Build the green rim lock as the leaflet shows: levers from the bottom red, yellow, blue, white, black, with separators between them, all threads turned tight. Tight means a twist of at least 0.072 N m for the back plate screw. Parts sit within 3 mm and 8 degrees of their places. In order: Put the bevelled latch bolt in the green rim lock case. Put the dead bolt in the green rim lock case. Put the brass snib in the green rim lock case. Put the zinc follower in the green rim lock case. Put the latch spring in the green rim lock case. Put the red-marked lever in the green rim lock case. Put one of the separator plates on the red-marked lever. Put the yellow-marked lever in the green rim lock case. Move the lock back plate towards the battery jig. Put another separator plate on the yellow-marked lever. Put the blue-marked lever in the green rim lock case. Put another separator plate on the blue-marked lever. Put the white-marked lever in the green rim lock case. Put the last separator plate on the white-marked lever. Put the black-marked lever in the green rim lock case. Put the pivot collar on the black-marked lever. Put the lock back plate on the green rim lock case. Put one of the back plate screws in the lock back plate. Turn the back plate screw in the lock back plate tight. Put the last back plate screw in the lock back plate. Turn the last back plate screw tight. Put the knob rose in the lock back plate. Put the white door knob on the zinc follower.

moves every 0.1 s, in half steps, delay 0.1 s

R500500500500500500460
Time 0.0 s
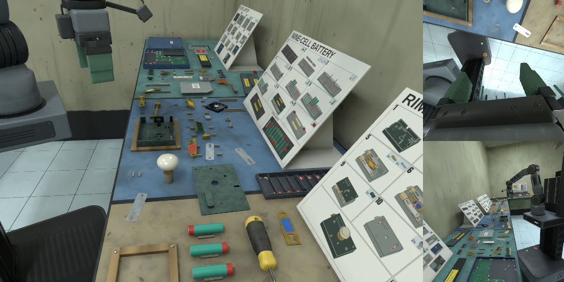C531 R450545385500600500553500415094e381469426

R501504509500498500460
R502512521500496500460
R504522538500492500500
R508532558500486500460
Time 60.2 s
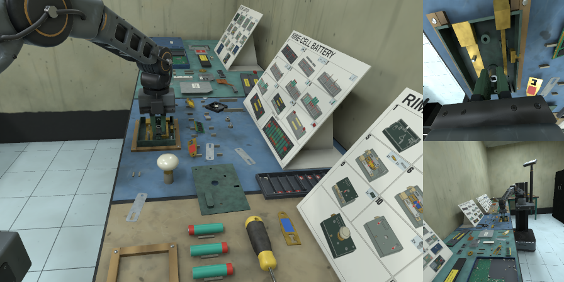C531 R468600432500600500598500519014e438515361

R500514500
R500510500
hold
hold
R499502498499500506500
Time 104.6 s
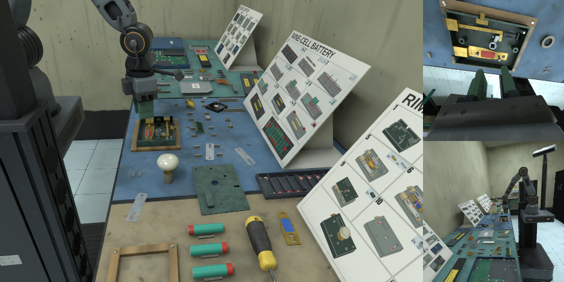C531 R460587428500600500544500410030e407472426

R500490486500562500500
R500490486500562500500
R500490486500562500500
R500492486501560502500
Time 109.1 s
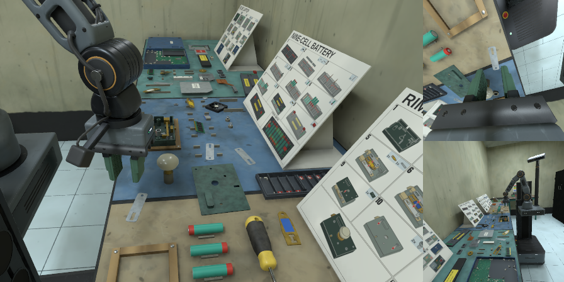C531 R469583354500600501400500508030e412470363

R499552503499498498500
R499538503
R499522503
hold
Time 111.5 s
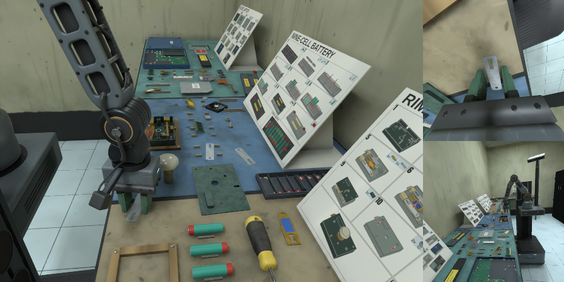C531 R470606359500600500400500508030e434480363

hold
hold
hold
R497504499500494500500
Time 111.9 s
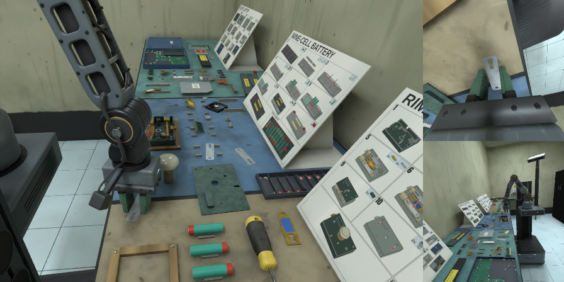C531 R470606359500600500400500508025e434480363

R493504500500482500500
R490504500498474501500
R489504498498472501500
R490504500500472500500
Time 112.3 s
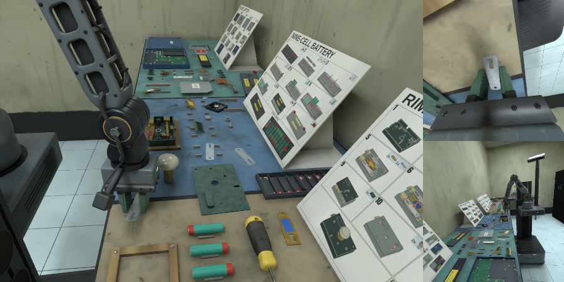C531 R469606360500600500400500497025e433480363

R490504500501472502500
R492502498501478502500
hold
R498504501
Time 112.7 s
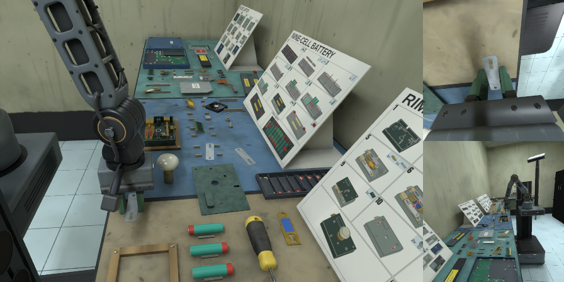C531 R467606359500600500403500477025e433479363

hold
hold
hold
R498494501
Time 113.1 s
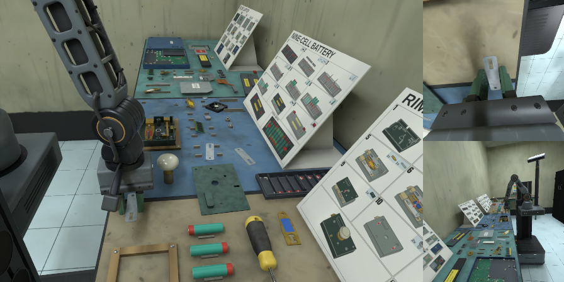C531 R467606359500600500403500477025e433479363

R498486501498500501475
R499486498492502503500
R498496494487502506500
R499500491486502507500
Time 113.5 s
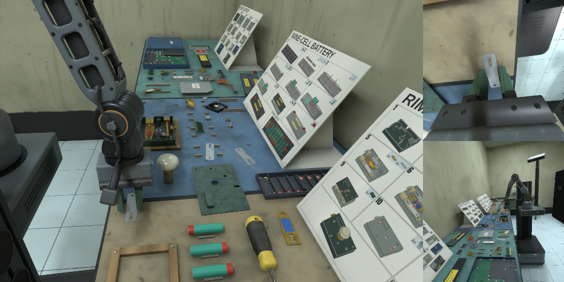C531 R466604359498600496403497478020e431478363

R499500491485504506500
R497500492486504505500
R497500492485504506500
R497500492485504506500
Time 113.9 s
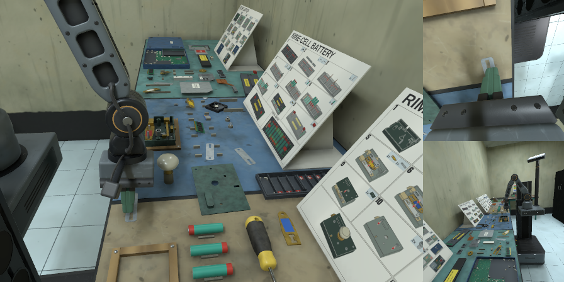C531 R466604357493599485402490481000e432479365

R497500492486502505500
R499504496491502504500
R502508499
R500506500
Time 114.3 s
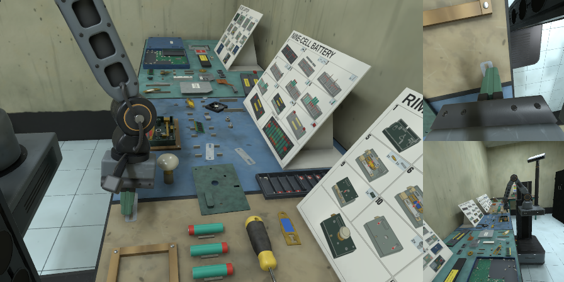C531 R466605356490597477402486484000e434480367

hold
hold
R496504512
R494504526
R493506532
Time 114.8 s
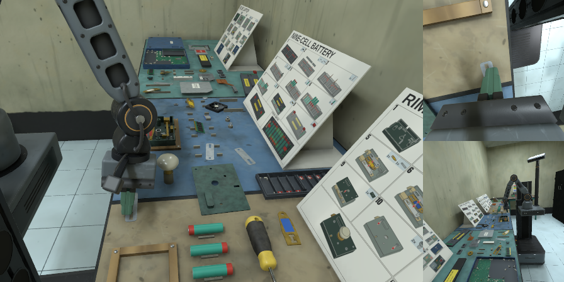C531 R465605356490597477402486484000e435480368

R492506527
hold
R496506505
hold
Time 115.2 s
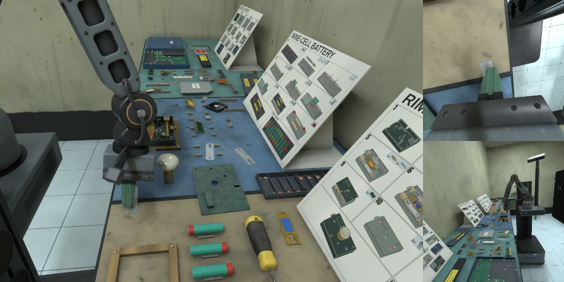C531 R464605362490597477402486484000e434480370

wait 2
R498494501
R498484501500498500529
R502486499499498496500
R505496497500500493500
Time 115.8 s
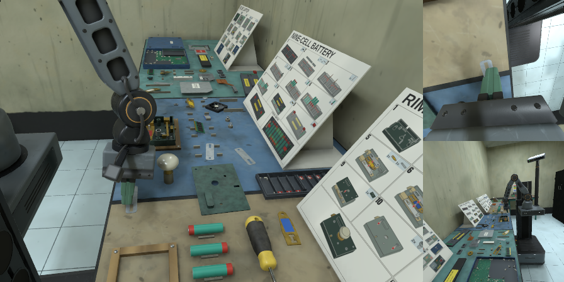C531 R464604362490597477402486483000e432479370

R507502496499500491500
R507502496499500491500
R505502494499500491500
R505502494498500489500
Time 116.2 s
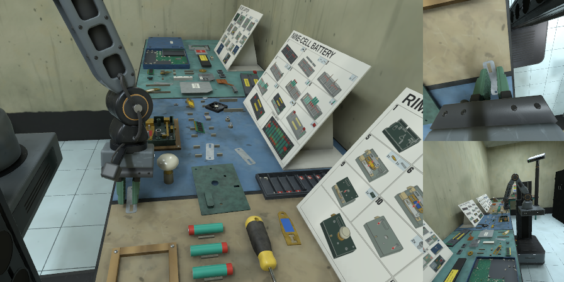C531 R465603361496597476402492483020e431479370

R507502496498500489500
R505504497497500492500
R501510497499500496500
R500516500
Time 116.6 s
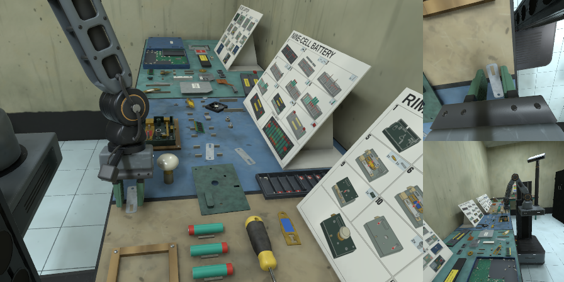C531 R467604360503597474401499484029e431478370

R500512500
hold
hold
R500504500498500501495
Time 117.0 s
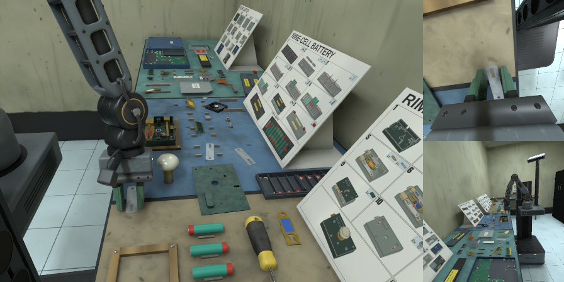C531 R467606360504597475401500483029e433479370

hold
hold
hold
hold
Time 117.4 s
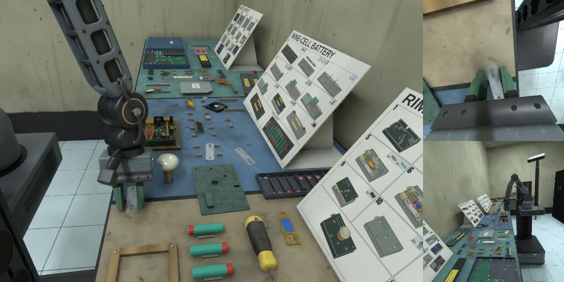C531 R467606360504597474401500484025e433479370

R497504499501500502495
hold
R497504499498500501495
hold
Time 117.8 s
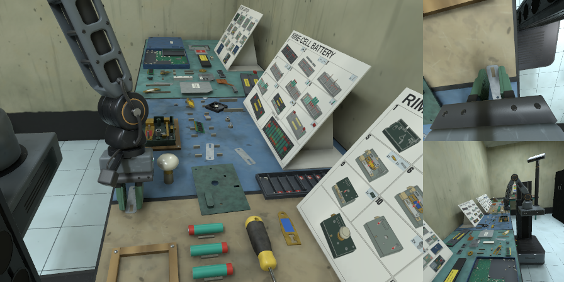C531 R467606360504597475401500484021e433479370

R497504499499500503495
hold
hold
R497490499498498501490
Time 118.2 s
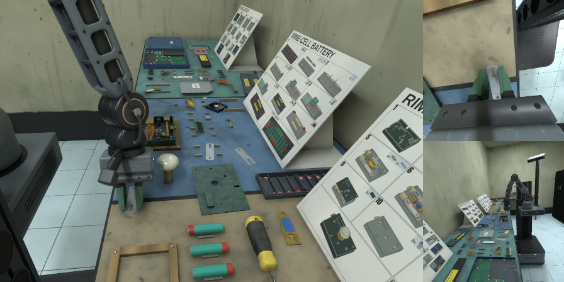C531 R467606360504597475401500484021e433479370

R498472501499496503500
R500456514503478505500
R500450529505458511500
R498462543507448514500
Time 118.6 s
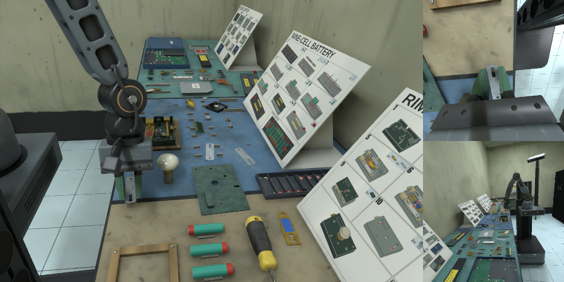C531 R466599362504597476404497472021e427476370

R498476554507442514500
R499488556509438513500
R498496554509438513500
R498500550511440512500
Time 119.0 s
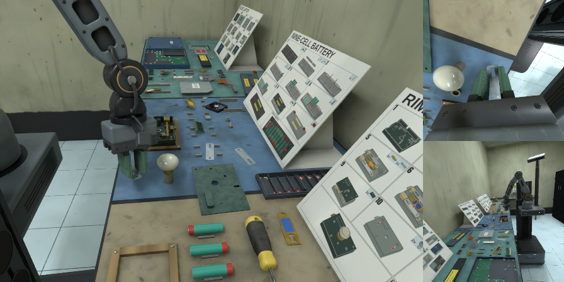C531 R466594373503599483427490432021e420473372

R497500548510438510500
R498500547510438508500
R497502546510440508500
R497502546510438508500
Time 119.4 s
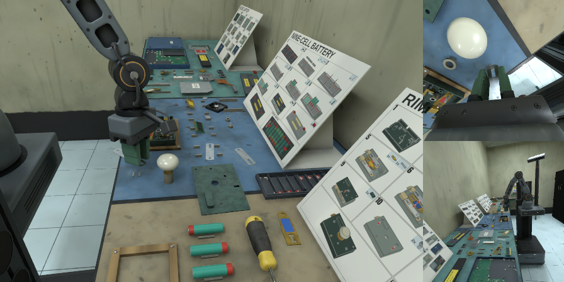C531 R465594384501600491467492406021e420473375

R498500543511438505500
R498500543509438503500
R499500544509438503500
R499500544511438502500
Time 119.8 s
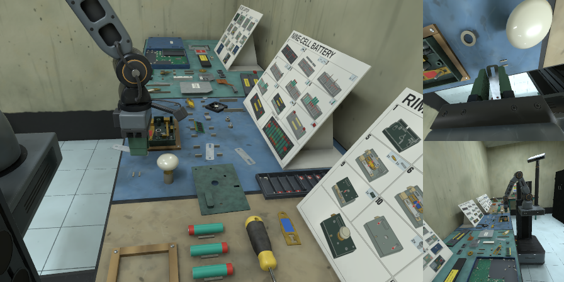C531 R465594394500600498514498401021e420474377

R498500543513438501500
R496500544512438499500
R497500546511438498500
R497500546512438497500
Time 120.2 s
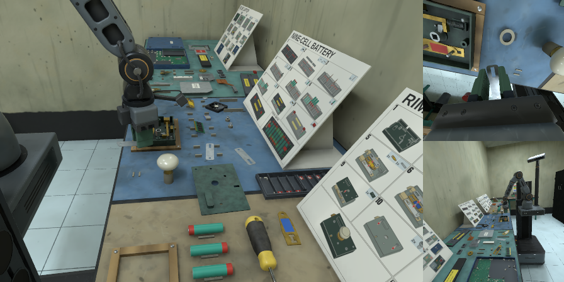C531 R464594404498600507558506419021e421475380

R497500546511438495500
R498500547511440495500
R499500552513440494500
R497500553513438491500
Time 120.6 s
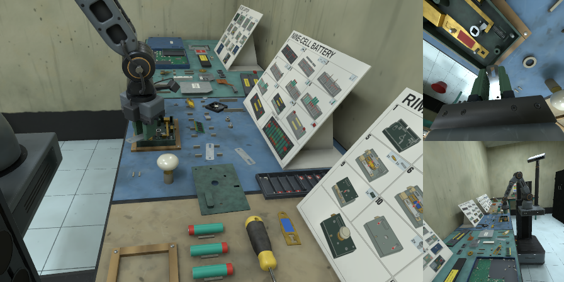C531 R463594415497599514589509455021e422476383

R497498556512440489500
R497500560510442490500
R497502563510446490500
R498504550510460493500
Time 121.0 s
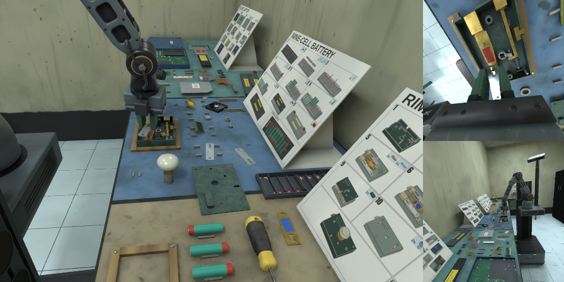C531 R463594428496598521600504500021e423477388

R498504533507474496500
R500502517503488498500
hold
hold
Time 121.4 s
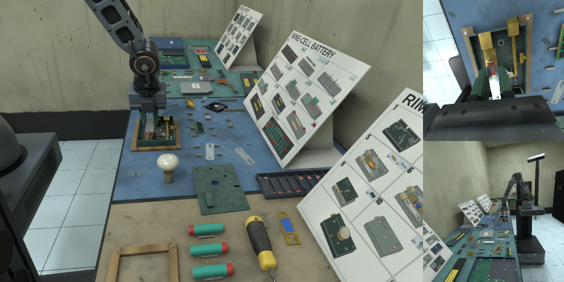C531 R462595434495597524599501517021e424479391

hold
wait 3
R495502511
R490506521500498500500
R489508527
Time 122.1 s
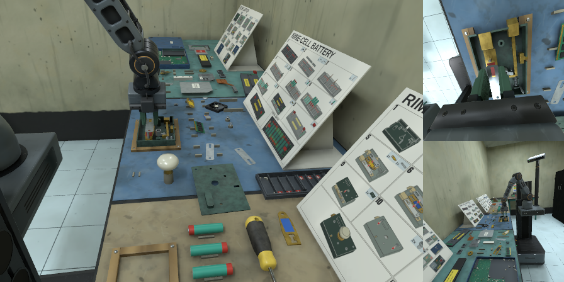C531 R462595435495597524599501516021e424479392

R490506524
R493504514
R498504504
R500504500
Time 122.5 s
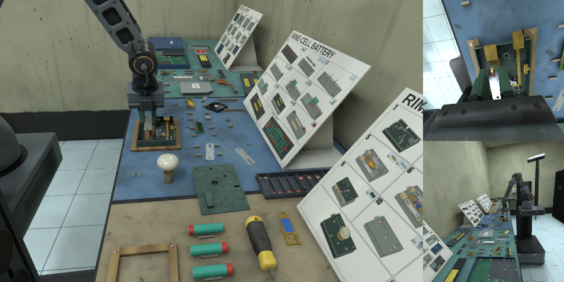C531 R460596440495597524599501517021e424480395

R500506500
R500508500
R502508499
R502510499
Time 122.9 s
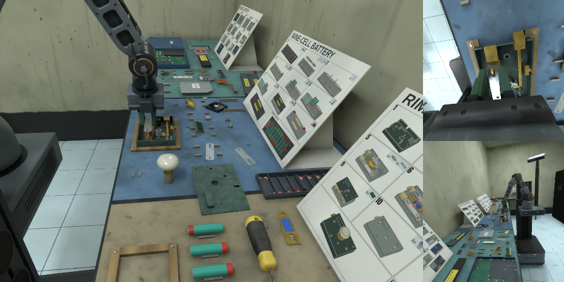C531 R460598440495597524599501517021e425481395

R500510500
R498512501
R500512500
hold
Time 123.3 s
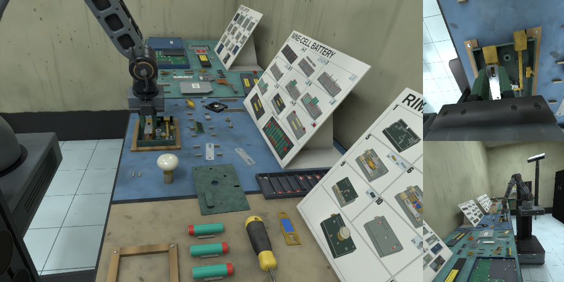C531 R460600440495597524599501517021e426482396

R500500500
hold
hold
R500508500
R500516500
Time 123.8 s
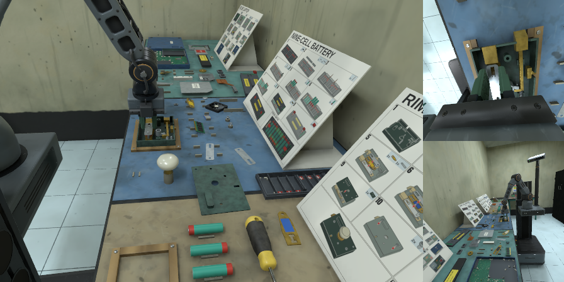C531 R460601440495597524599501517021e427483397

R500512500
hold
hold
R500500500
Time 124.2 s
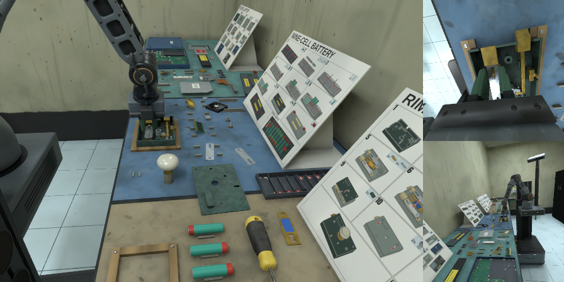C531 R460603440495597524599501517021e428484398

R500500500500500500510
R500500500500500500506
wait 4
R500498500
R500490500
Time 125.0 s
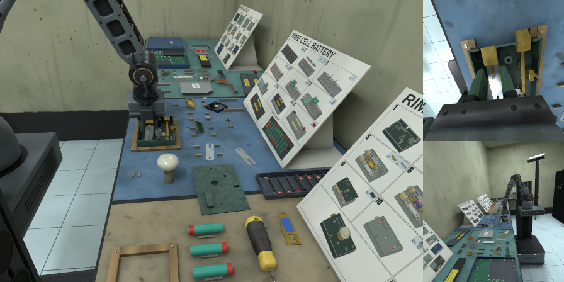C531 R460603440495597524599501517027e428484398

R500478500
R500466500
R500460500
R500466500
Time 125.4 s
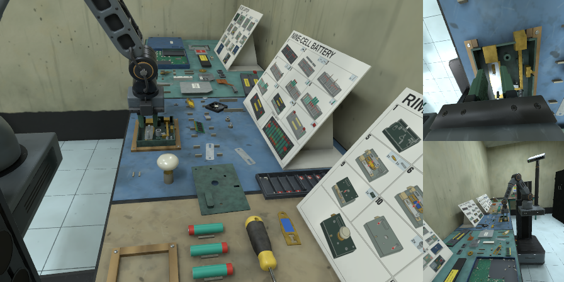C531 R460598440495597524599500517027e425481395

R500478500
hold
R500498500
hold
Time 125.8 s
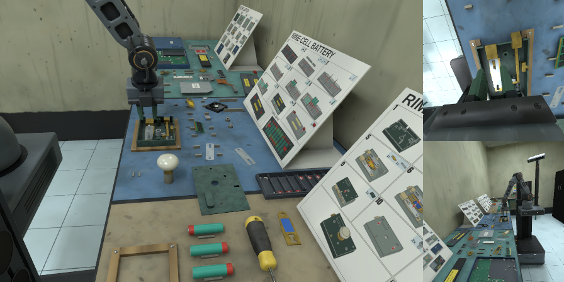C531 R460593440495597524599501517027e422479393

hold
R506498515499500498500
R512494535497500499513
R519490560494500499500
R527486583491500497500
